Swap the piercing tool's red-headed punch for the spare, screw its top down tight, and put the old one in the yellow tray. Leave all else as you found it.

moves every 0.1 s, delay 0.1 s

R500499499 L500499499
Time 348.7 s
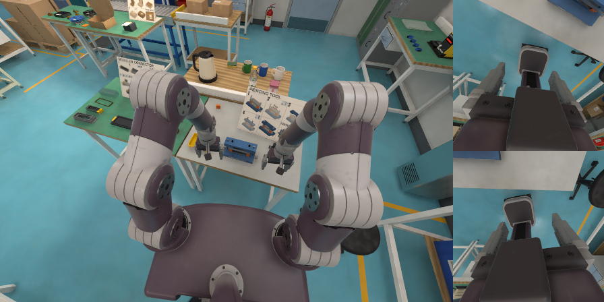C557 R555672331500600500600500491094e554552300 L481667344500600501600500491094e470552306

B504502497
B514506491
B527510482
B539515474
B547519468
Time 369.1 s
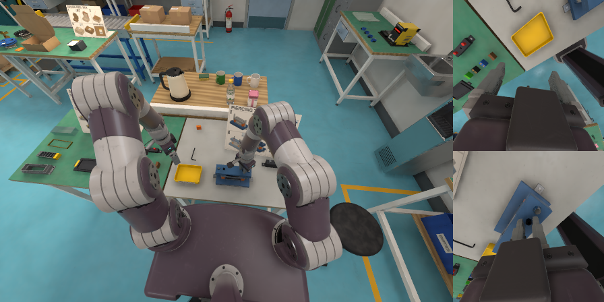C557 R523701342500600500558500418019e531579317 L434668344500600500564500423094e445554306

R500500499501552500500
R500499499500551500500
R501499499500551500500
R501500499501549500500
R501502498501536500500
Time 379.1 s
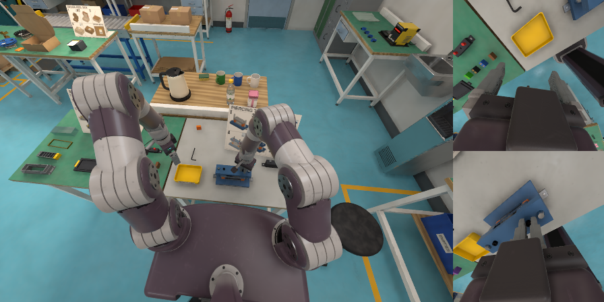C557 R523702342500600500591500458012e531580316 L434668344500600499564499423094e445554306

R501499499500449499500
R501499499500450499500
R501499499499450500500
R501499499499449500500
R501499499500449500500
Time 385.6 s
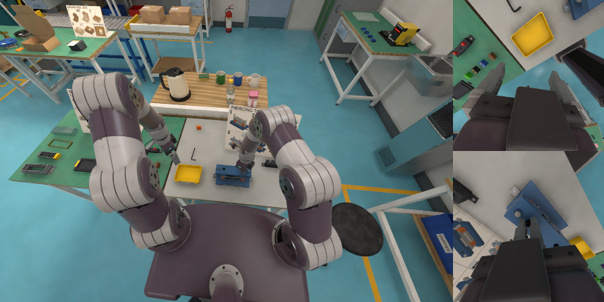C557 R523702342500600500439500421011e531581316 L434668344500600500564499423094e445554306

R500500499500458500500
R500500499500451500500
R500500499500450500500
R500500499499450500500
R500500498499449500500
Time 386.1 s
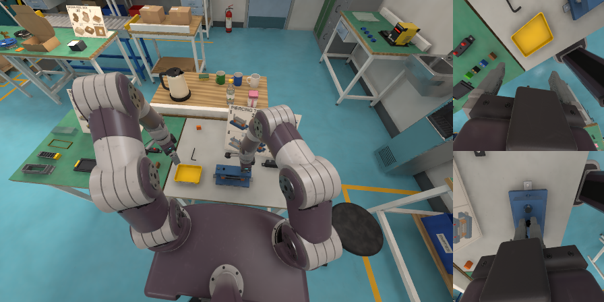C557 R523702342500600500516500401011e531580316 L434668344500600500564499423094e444554306

R500500498500449500500
R500500498500450500500
R500500498500450500500
R500500498500450500500
R500500498499449500500
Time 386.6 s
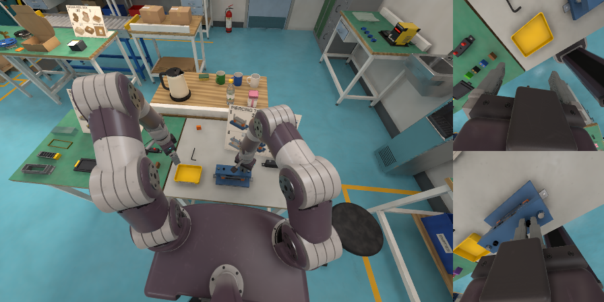C557 R522702342500600501590500457010e531580315 L434668344500600499564499423094e444554306

R501500498499449500500
R501500498500450500500
R501501498500450499500
R501501498500450499500
R501501498500450500500
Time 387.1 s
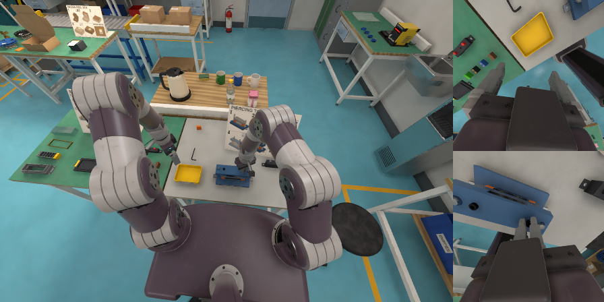C557 R523702342500600500586500551010e532580316 L434668344500600500564499423094e445554306

R501501498499449500500
R501501498500449500500
R501501498500450500500
R501501499500450499500
R501501499500450499500
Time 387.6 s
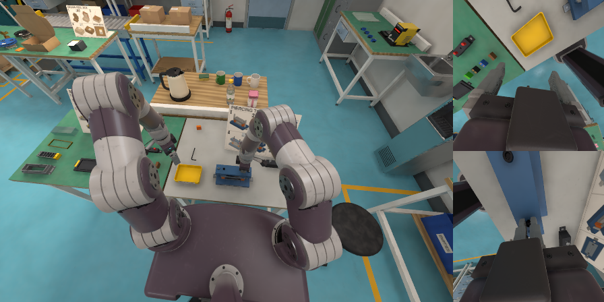C557 R523702342500600500506500600010e532580316 L434668344500600500564499423094e445554306

R501501499500450500500
R501501498500449500500
R501501498500449500500
R501501498500450500500
R501500499500455500500
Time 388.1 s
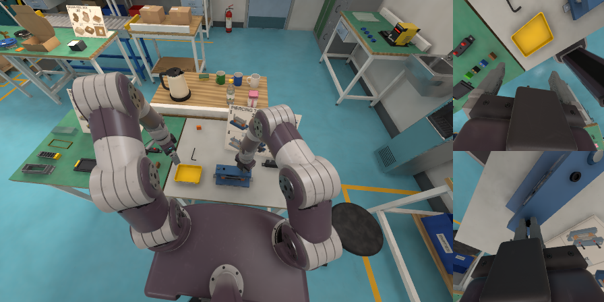C557 R522702342500600500421500561010e531580316 L434668344500600500564499423094e445554306

R501500499500473500500
R501499499
R501499499500499500500
hold
hold
R501499499500500500510
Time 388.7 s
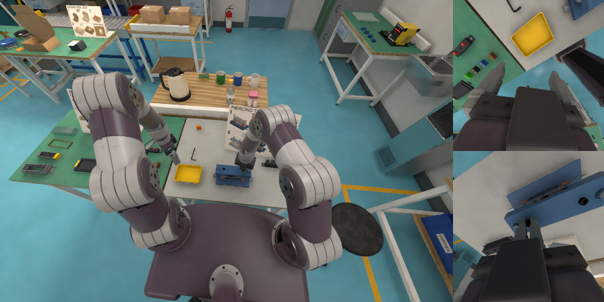C557 R523702342500600500405500532010e531580316 L434668344500600500564499423094e445554306

R501499499500500500508
hold
hold
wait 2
R499493499500509500500
R497488499500520500500
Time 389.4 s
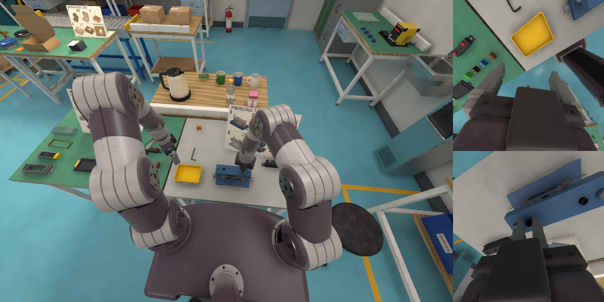C557 R523702342500600500405500532018e531580316 L434668344500600500564499423094e445554306

R494491499500534500500
R492496500500546500500
R491499500500552500500
R491499500501553500500
R491499500501553500500
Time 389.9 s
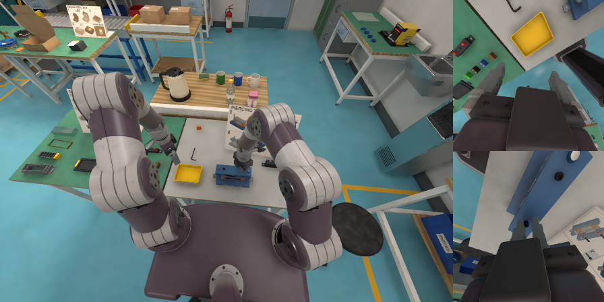C557 R519698342500600500448500585018e529578314 L434668344500600500564499423094e445554306

R491499500500553501500
R491499500500554501500
R491499500500553500500
R491500500500553500500
R491500500500553500500
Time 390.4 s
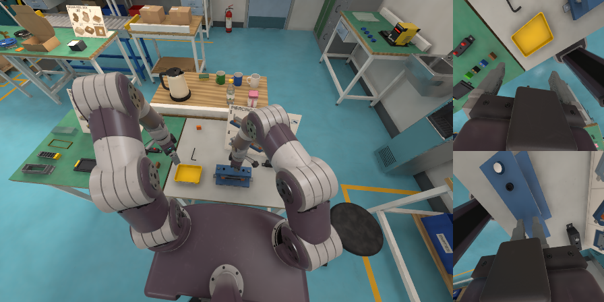C557 R513698342500600500546500589018e526579313 L434668344500600500564499423094e445554306

R491499500500553501500
R491499500501553501500
R491500500501553500500
R491500500500553500500
R491500500500553501500
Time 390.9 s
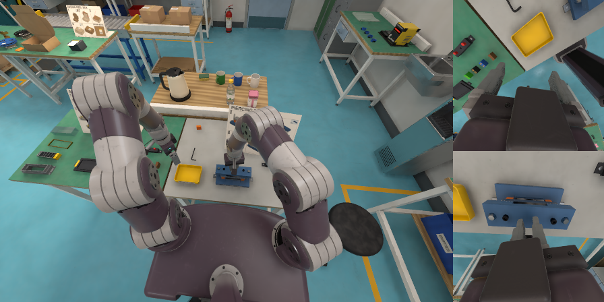C557 R508698343501600500600499507018e523580313 L434668344500600500564499423094e445554306

R491500500500554501500
R491499500501553501500
R491499500501553500500
R491500500500553500500
R491500500500553501500
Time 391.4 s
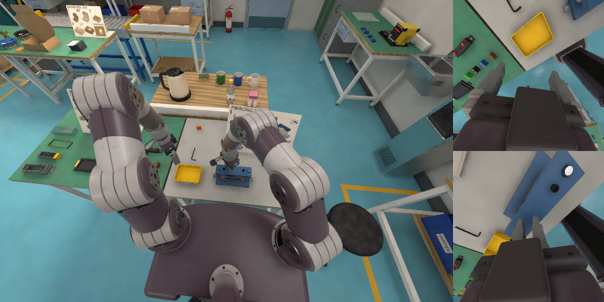C557 R502699343501600500557500418018e519581312 L434668344500600500564499423094e445554306

R491500500501553501500
R491500500501553500500
R492500500500553500500
R492499500500548500500
R495499499501529500500
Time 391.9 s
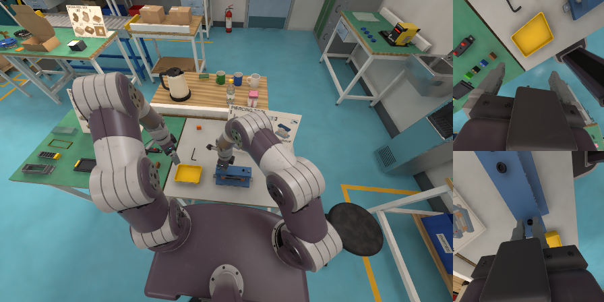C557 R497699344500600500460500408018e517583312 L434668344500600500564499423094e445554306

R499499499501510501500
hold
hold
hold
hold
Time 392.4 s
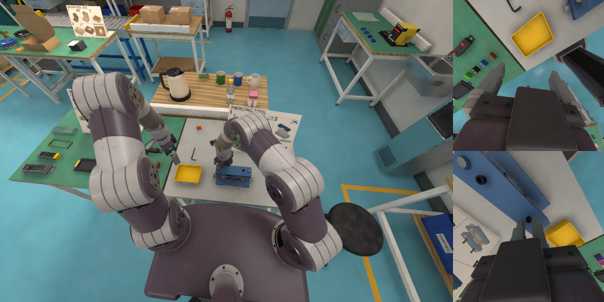C557 R496699344500600500438500422018e516583312 L434668344500600500564499423094e445554306

hold
R501504499
R501508498
R501509498
R501507499
R501504499500500500500
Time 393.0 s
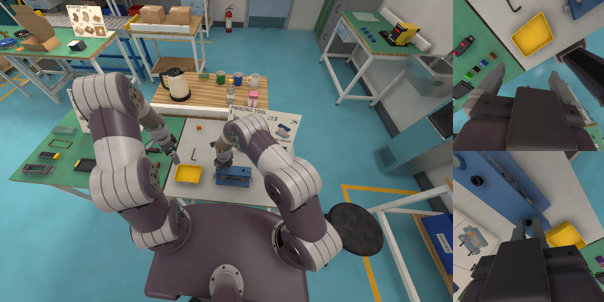C557 R496703344500600500438500422018e515586312 L434668344500600500564499423094e445554306

hold
hold
R500499499500500500481
hold
hold
hold
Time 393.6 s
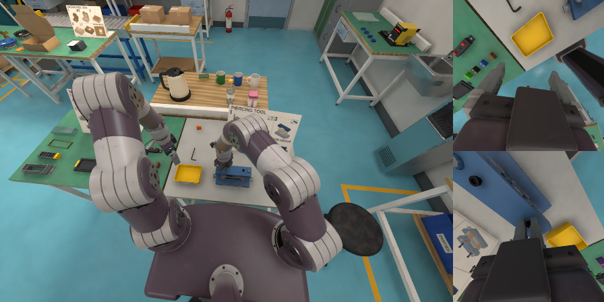C557 R496703344500600500438500422012e515587313 L434668344500600499564499423094e445554306

R500499499500496500500
R500499499500478500500
R500499499500458500500
R500499499500450500500
R500499498500448501500
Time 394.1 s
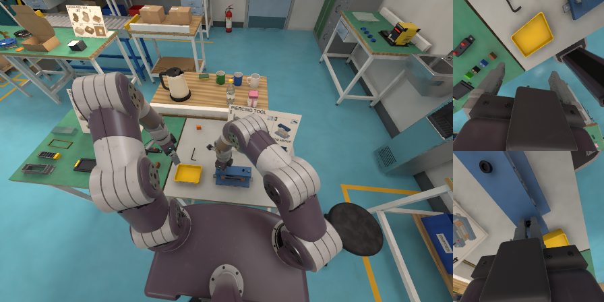C557 R496703344501600500466500406011e515587313 L434668344500600500564499423094e445554306

R500499498500448501500
R500499498500448500500
R500499498500448500500
R500499498500448500500
R500499498499448500500
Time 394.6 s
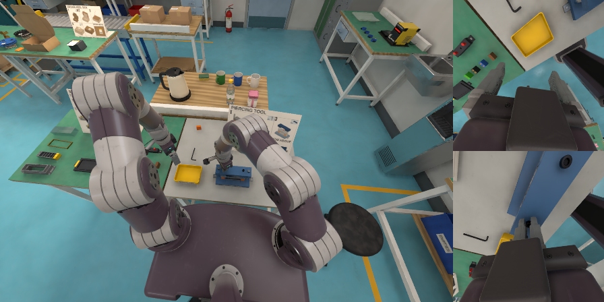C557 R496703344500600500560500420011e515587312 L434668344500600499564499423094e445554305

R500499498499448500500
R501499498500448500500
R501499498500448500500
R501499498500449500500
R501499498500449499500
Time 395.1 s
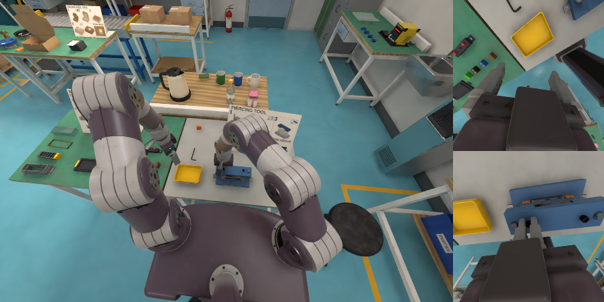C557 R496703344500600500600500507011e515587312 L434668344500600499564499423094e445554306

R501499498500448499500
R501499498499448500500
R501499498499449500500
R501499498500449500500
R501499498500449500500
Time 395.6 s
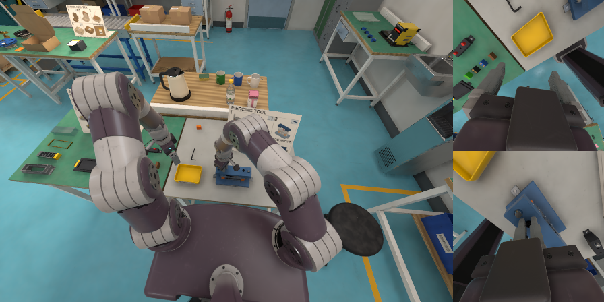C557 R496703344500600500549500587011e515587312 L434668344500600499564499423094e445554306

R501499498500449499500
R501499498500449499500
R501499498500449500500
R501499498500448500500
R501499499500448500500
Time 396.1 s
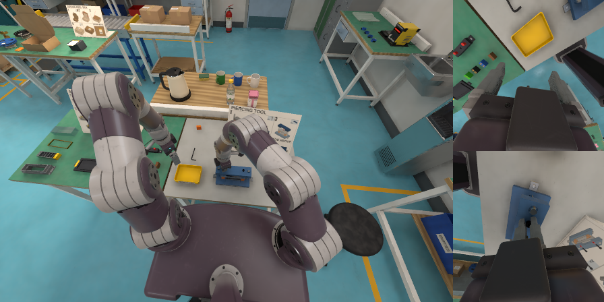C557 R496703344500600500454500589011e515587312 L434668344500600499564499423094e445554306

R501499499500449500500
R501499499500449500500
R501499499500449500500
R501499499500452500500
R501499499500471500500
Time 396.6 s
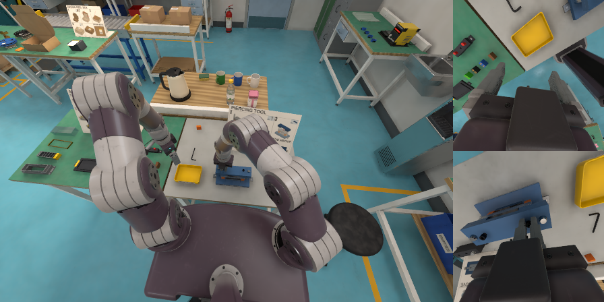C557 R496703344500600500400500510011e515586312 L434668344500600500564499423094e445554306

R501499499500490500500
hold
hold
R501499499500501500510
R501499499500501500507
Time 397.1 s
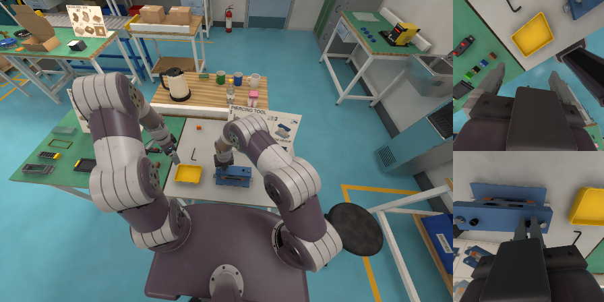C557 R496703344500600500401500483011e515586313 L434668344500600500564499423094e445554306

R501499499500500500500
hold
R500498499500501500500
R500496499500508500500
R501493499500518500500
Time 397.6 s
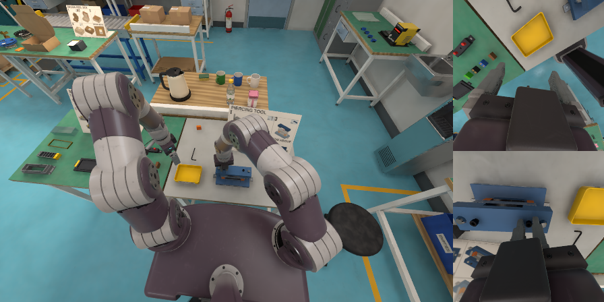C557 R496703344500600500401500486018e515586312 L434668344500600500564499423094e445554306

R501495499500533500500
R501498499500546500500
R501499499500551500500
R501499499500552500500
R501499499500553500500
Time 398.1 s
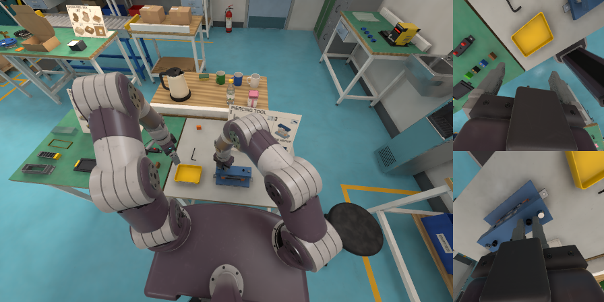C557 R496701344500600500419500558018e516585312 L434668344500600500564499423094e445554306

R501499498500553500500
R501499498500552500500
R501499499501552500500
R501499499501552500500e498499503 Le500500500
R500499499500552500500
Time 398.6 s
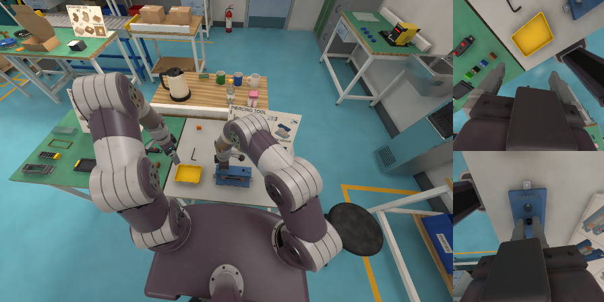C557 R496701344500600500506500600018e516585312 L434668344500600499564499423094e445554306

R500500499500553500500
R501500499500553500500
R501499499500552501500
R501499499500552501500
R501499499500552500500
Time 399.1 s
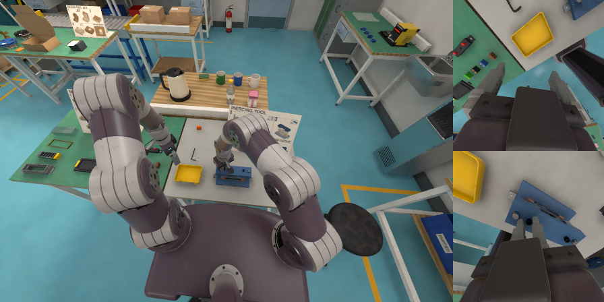C557 R496702344500600500588500548018e515585313 L434669344500600499564499423094e445554306

R501499499500552500500
R500499499501552500500
R501499499501553500500
R501499499500553500500
R501499499500552501500
